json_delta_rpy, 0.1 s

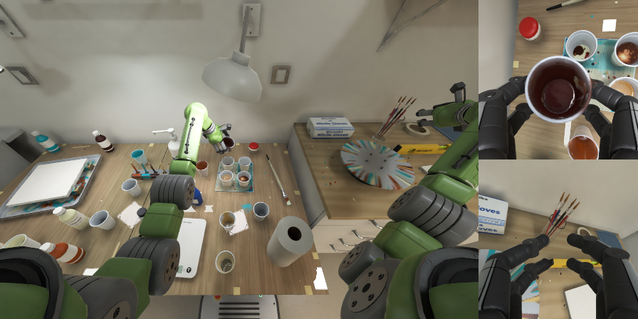R 626 -703 421, 79 -36 -50, -10 -88 47, 22, tips 18 -19 146, 18 19 146, -18 19 146, -18 -19 146. L 712 67 187, 26 -38 -89, -97 -7 -25, 46, tips 18 31 146, 18 -31 147, -18 -28 146, -18 28 147. Base. Head 0 48. Camera 114 -3 747, 67 0 -75, 0 -100 0

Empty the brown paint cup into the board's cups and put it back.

{"left": {"position": {"x": 2.6, "y": -13.3, "z": -7.3}, "rotation": {"roll": 3.5, "pitch": -0.1, "yaw": -2.7}, "grip": 0.25}}
